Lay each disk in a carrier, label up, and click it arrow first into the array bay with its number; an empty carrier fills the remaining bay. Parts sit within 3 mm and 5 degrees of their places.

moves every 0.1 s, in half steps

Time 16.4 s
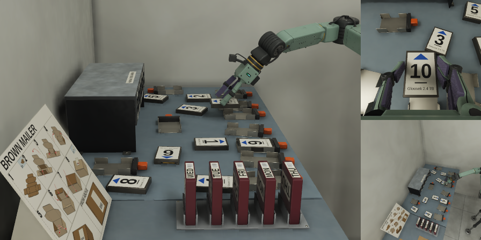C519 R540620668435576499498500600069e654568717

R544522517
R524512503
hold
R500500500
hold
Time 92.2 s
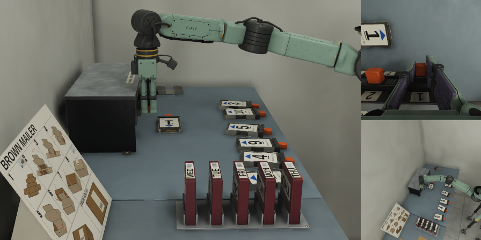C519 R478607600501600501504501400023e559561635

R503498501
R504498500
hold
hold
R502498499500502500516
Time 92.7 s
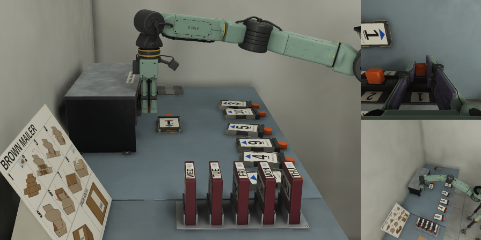C519 R478607600498600501503501400024e560560638

hold
hold
hold
hold
hold
R504500500
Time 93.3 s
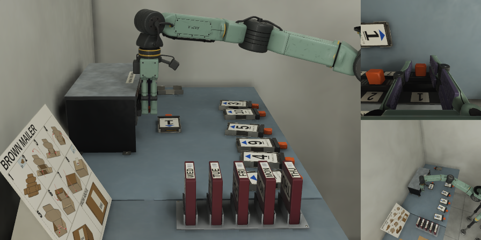C519 R478606600498600501503501400039e560560638

R522500502
R544500501
R567500493
R583500482499498498500
R599502464
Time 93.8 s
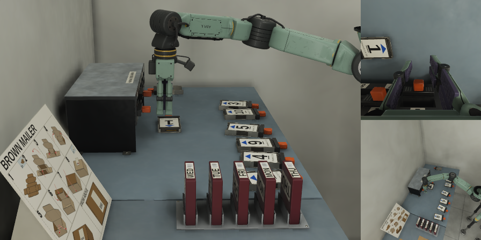C519 R492607599498600501503501400039e565559652

R610502446499498498500
R614504433499496498500
R610504430
R609506429500496496500
R606508428e494502489
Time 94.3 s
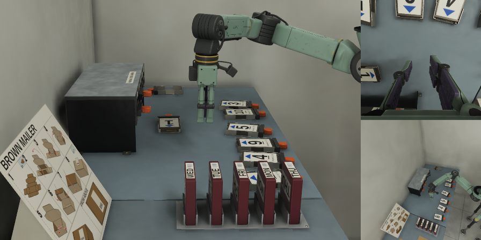C519 R521608582497600501506501400039e569558659

R608508422498496496500e488502479
R605510422e486502474
R603510423499496498500e482498464
R603512423501496497500e479494450
R604514420500496496500e478492444
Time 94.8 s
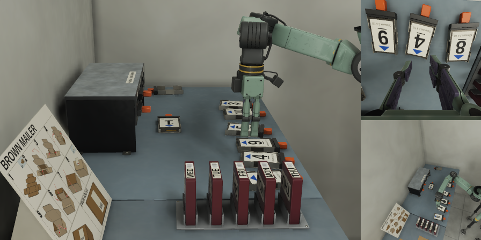C519 R549610562498600501509501400039e565557650

R603516421498496496500
R600520420499496498500
R596524422
R583530431499498498500
R561534446499496498500
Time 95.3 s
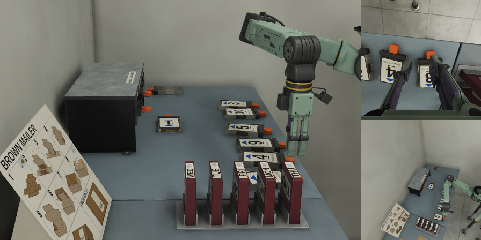C519 R577617540499600501513501401039e559556627

R534540466
R512540480
R501526493
hold
hold
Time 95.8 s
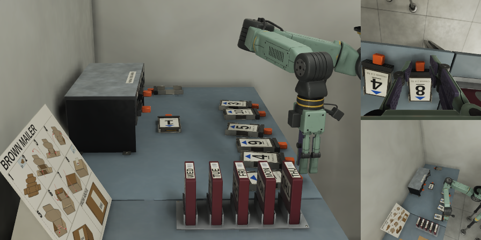C519 R580624537500600501513501401039e558558624

hold
R496522502
R495542503
R491542500
R490532499
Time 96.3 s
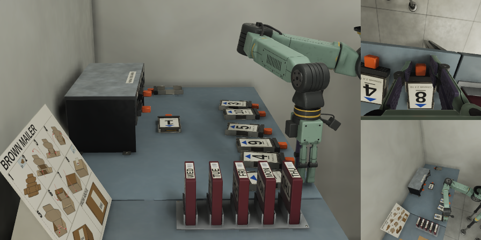C519 R578631537500600500513500401039e557562624

R493516499
hold
hold
hold
R500500500500500500473
hold
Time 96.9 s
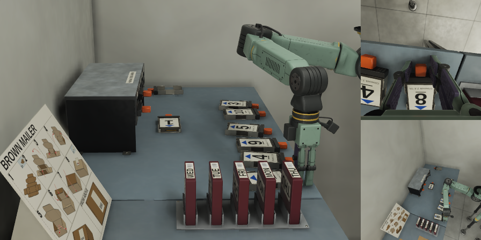C519 R578633537500600500513500401038e557563624

hold
hold
hold
hold
hold
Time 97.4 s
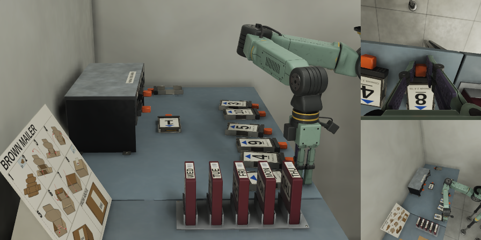C519 R578633537500600500513500401023e557563624

hold
hold
hold
R500490500
R500470500
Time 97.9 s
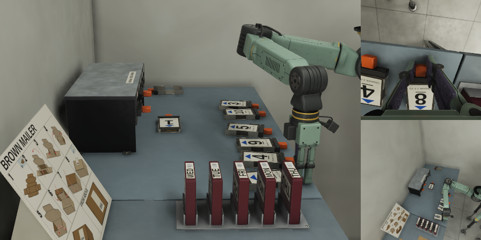C519 R578631537501600500513500401023e557563624

R500456500
R500452500
R500462500
hold
R500496500
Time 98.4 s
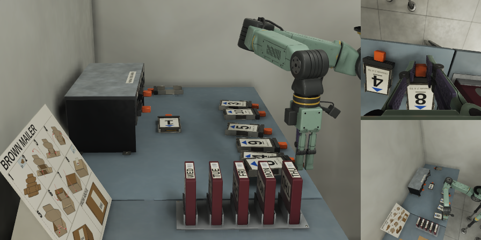C519 R578623537501600500513500401023e558558625

hold
hold
B500497500
B502491500
B505482500
B507473500
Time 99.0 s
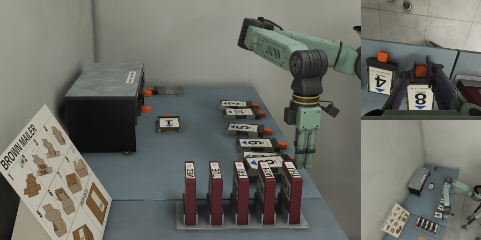C519 R578623540501600501513501401023e558558628

B509467500
B509466500
R500498500499500503500 B509467500
B507471500
B506478500
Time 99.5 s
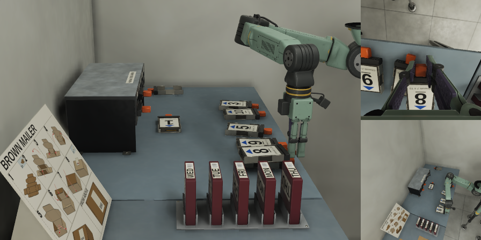C519 R577623559500600500513500401023e558558647

B503488500
hold
hold
hold
hold
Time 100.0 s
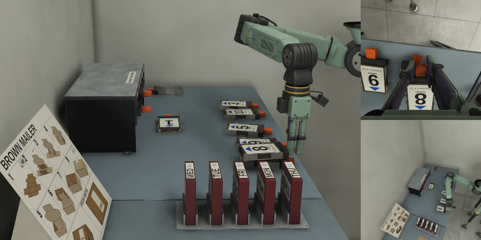C519 R577623561500600500513500401023e558558649

hold
hold
R489494517
R477490538
R465488556499502503500
R457486567501504502500
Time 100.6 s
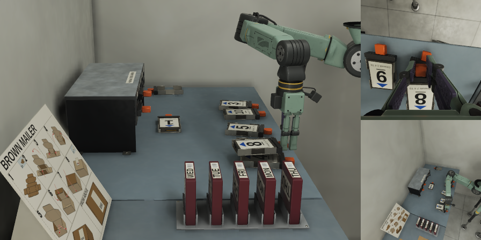C519 R573621569500600500513500401023e559558658

R446482584501504502500
R438478598501504502500
R433476603501504502500
R432478604501504502500
R431478602501504502500
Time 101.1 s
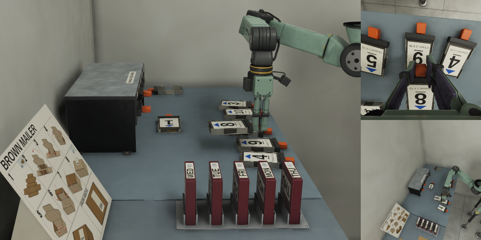C519 R556616594500600500509500400023e568559684

R430478600501504502500
R427478604502504504500
R427478600502504504500
R424478599
R422480595501504502500
